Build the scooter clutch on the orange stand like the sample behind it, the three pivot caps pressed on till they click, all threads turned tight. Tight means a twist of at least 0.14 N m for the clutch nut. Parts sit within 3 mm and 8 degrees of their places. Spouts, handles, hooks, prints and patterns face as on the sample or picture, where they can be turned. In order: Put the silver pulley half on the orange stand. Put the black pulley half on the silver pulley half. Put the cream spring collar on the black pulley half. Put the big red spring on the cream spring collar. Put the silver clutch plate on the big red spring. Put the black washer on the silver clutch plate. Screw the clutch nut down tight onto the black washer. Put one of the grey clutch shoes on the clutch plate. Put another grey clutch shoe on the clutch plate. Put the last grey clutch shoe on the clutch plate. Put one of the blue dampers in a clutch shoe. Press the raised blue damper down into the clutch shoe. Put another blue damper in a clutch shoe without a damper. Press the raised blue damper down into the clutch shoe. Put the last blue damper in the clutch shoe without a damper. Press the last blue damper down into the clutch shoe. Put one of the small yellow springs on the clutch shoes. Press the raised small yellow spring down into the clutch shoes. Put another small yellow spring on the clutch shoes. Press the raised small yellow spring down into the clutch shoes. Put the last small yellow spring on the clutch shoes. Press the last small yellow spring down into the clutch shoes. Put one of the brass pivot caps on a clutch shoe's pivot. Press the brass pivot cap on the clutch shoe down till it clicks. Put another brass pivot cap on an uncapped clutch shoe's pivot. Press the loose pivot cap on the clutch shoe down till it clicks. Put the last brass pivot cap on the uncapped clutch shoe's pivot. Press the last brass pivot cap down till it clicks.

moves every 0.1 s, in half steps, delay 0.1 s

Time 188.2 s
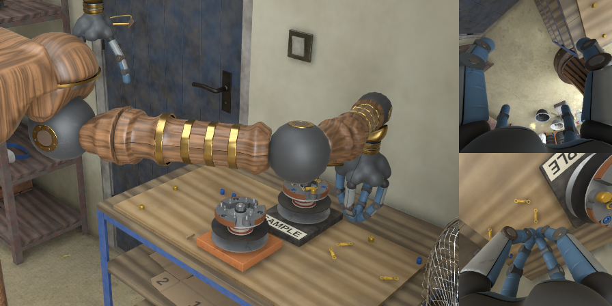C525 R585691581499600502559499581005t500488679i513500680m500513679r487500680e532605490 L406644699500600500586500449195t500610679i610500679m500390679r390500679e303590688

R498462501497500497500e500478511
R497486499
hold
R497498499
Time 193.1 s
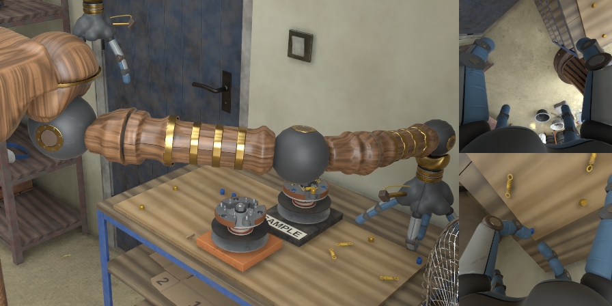C525 R621706566500600500551500586026t500476663i646500657m500521663r357500660e535619507 L406644699500600500586500449195t500610679i610500679m500390679r390500679e303589688

R508514494t500502500i501500500m500499500r497500497
R505514496501500497500t500503498i499500501m500497498r498500498
R503512497t500505497i494500505m500494496r501500500
R501510497t500501501i500500499m500502501r495500496
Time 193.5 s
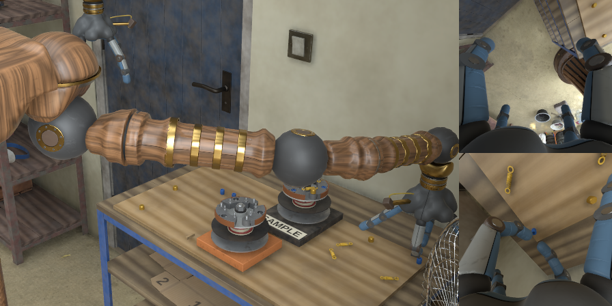C525 R623710565500600500551500586020t500479662i644500659m500518662r358500661e535622509 L406644699500600500586500449195t500610679i610500679m500390679r390500679e303589688

R499506498t500500502i505500496r495500496
R497504499i509500492r497500497
R497502499r497500497
Ri504500496
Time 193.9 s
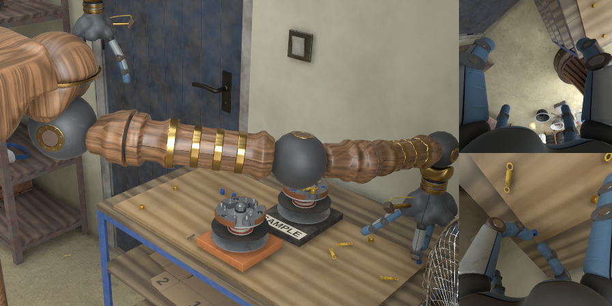C525 R624712565500600500551500586021t500480663i645500659m500520663r357500660e535623510 L406644699500600500586500449195t500610679i610500679m500390679r390500679e303589688

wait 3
Ri503500497
Ri503500497
hold
Ri505500496
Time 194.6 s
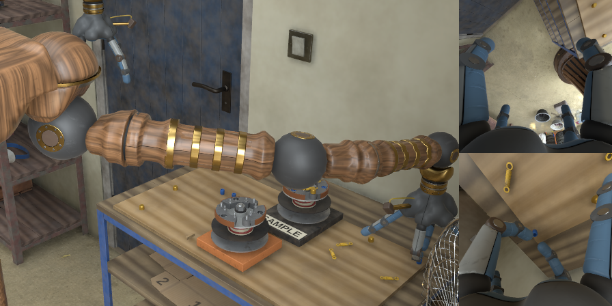C525 R624712565500600500551499586021t500480663i642500661m500520663r355500658e535623510 L406644699500600500586500449195t500610679i610500679m500390679r390500679e303589689

hold
Ri504500496
Ri501500499
R495500498
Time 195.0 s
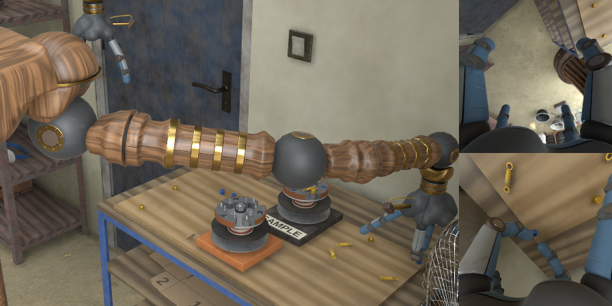C525 R624712565500600500551499586021t500480663i646500657m500520663r355500658e535623510 L406644699500600500586500449195t500610679i610500679m500390679r390500679e303589689

R495508498498498501500
R497516497
R497520497e500510520
R495518498
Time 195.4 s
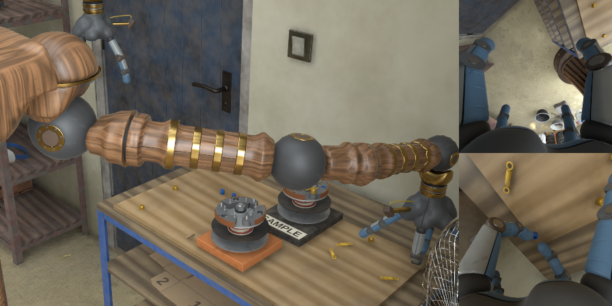C525 R624715564500600500550500587021t500480663i646500657m500520663r355500658e535625511 L406644699500600500586500449195t500610679i610500679m500390679r390500679e303589688

R496510500
hold
hold
R497496499t500503500m500497500
Rt500505500m500495500
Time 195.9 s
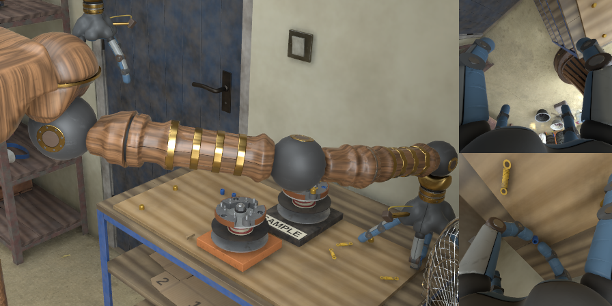C525 R624718564500600500550500587021t500480663i646500657m500520663r355500658e535626512 L406644699500600500586500449195t500610679i610500679m500390679r390500679e303589688

Rt500505500m500495500
Rt500505500m500495500
Rt500505500m500495500
Rt500503500m500498500
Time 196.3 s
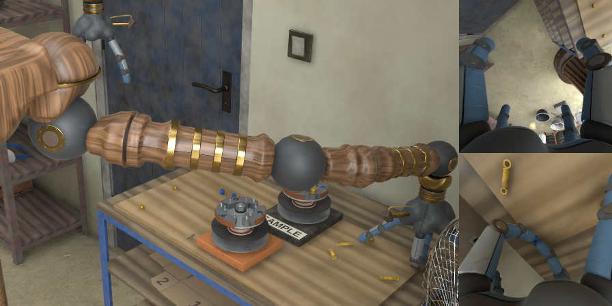C525 R624718564500600500550500587010t500486663i646500657m500515663r355500658e535626512 L406644699500600500586500449195t500610679i610500679m500390679r390500679e303589688

Rt500502497i498500502m500495496r501500501
Rt500505494i494500505m500491492r507500506
Rt500507493i493500506m500488490
Ri492500506r508500506
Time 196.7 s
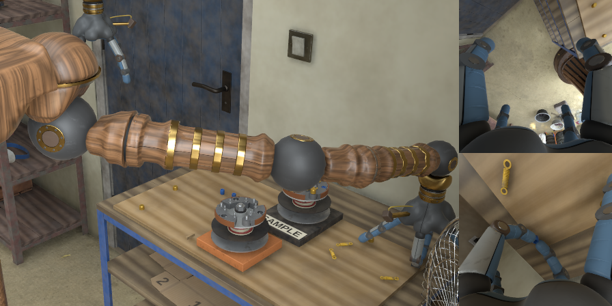C525 R624718564500600500550500587007t500487662i643500660m500514662r358500661e535626512 L406644699500600500586500449195t500610679i610500679m500390679r390500679e303589688

Ri492500506m500489493r508500506
Rt500507496i492500506r508500506
Ri492500505m500490493r508500505
Ri492500505r508500505
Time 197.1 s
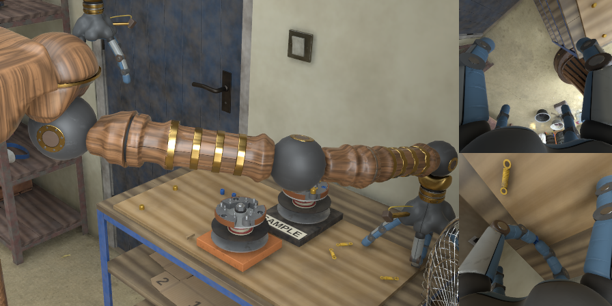C525 R624718564500600500550500587006t500487662i634500667m500513662r367500668e535626512 L406644699500600500586500449195t500610679i610500679m500390679r390500679e303589688

R496486500i492500505r508500505
R493470499i492500505r508500505
R480452500i491500505r508500504
R464440502500498500500
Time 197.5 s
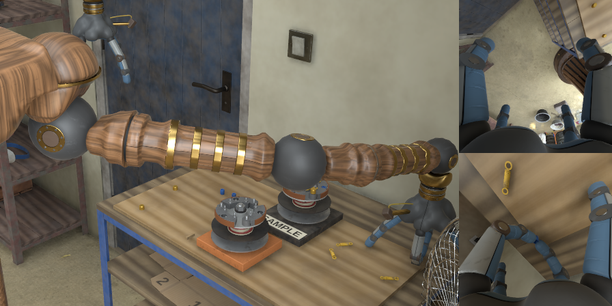C525 R623714564500600499550501587006t500487662i624500673m500513662r377500674e535623508 L406644699500600500586500449195t500610679i610500679m500390679r390500679e303589688

R443434505500496500500e494454446
R422434505500494500500i496500502r504500502
R409438506501494502500
R404444509501494502500e487466445
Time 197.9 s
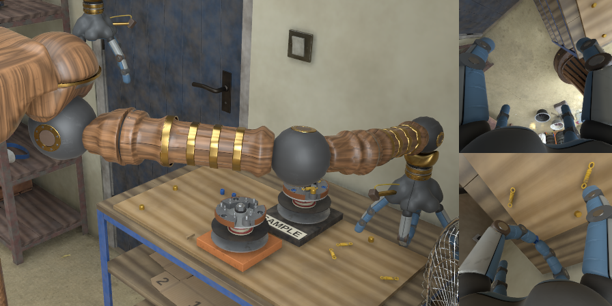C525 R609700565501600499547500588006t500487662i618500676m500513662r382500676e533612492 L406644699500600500586500449195t500610679i610500679m500390679r390500679e302589689

R403450511501494502500e487462454
R402452509502494504500e488468462
R400456510502492504500e487474464
R397458509502492504500e486472467
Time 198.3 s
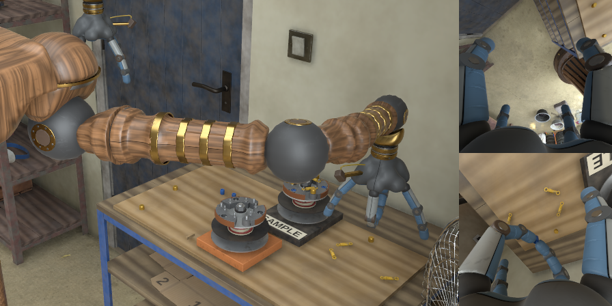C525 R588690568501600500543500590006t500487662i617500677m500513662r384500677e529604480 L406644699500600500586500449195t500610679i610500679m500390679r390500679e303589689

R395462510499492503500e487472475
R395466510499494503500e489478479
R395468510502494504500e490480482
R394472511502492504500e490482482
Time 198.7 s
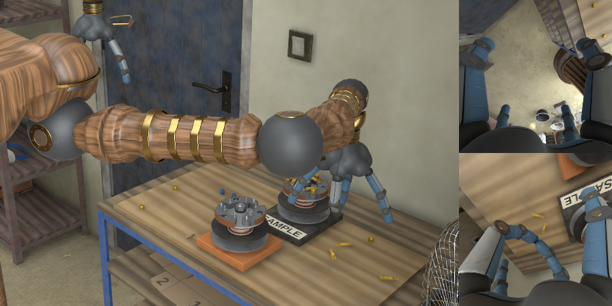C525 R566682570501600500538500592006t500487662i617500677m500513662r384500677e525597473 L406644699500600500586500449195t500610679i610500679m500390679r390500679e303589689

R392478512499492503500e493486490
R391484510499492503500e496488495
R392492512499492503500e499488503
R395504510501492502500e501496508
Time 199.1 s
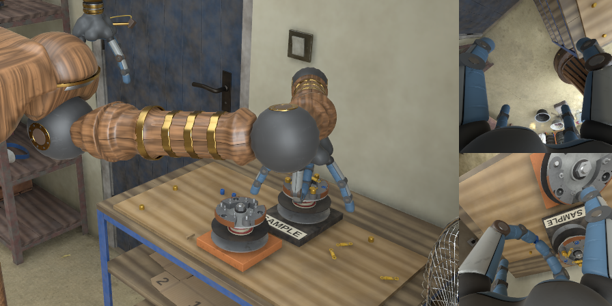C525 R543678572501600500533500594006t500487662i617500677m500513662r384500677e523593471 L406644699500600500586500449195t500610679i610500679m500390679r390500679e303589689

R408522509501494502500e506510508
R427536507502496504500e509522511
R454540504
R478534501499498503500
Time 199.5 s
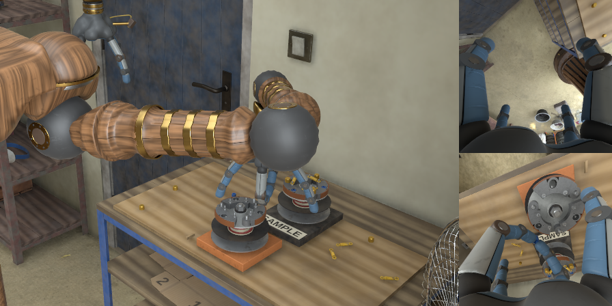C525 R525684574501600500529500596006t500487662i617500677m500513662r384500677e524596471 L406644699500600500586500449195t500610679i610500679m500390679r390500679e303589689

R491518499
hold
hold
R499500498502500499500
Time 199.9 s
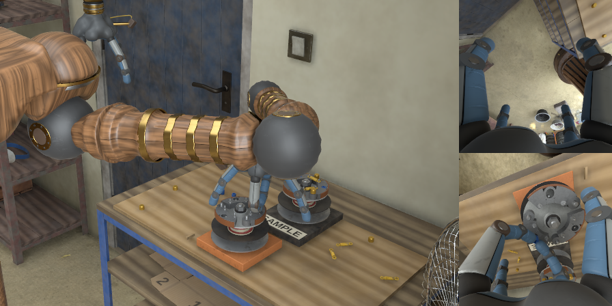C525 R524687574500600499529501596006t500487662i617500677m500513662r384500677e525598472 L406644699500600500586500449195t500610679i610500679m500390679r390500679e303589689

R502504499
R500506500
R497506499
R497504499
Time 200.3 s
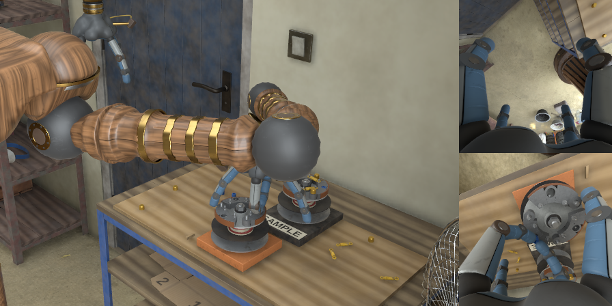C525 R524689574500600500529500596006t500487662i617500677m500513662r384500677e525599471 L406644699500600500586500449195t500610679i610500679m500390679r390500679e303589689

R496500502
R496500502
R497502499
R497502499
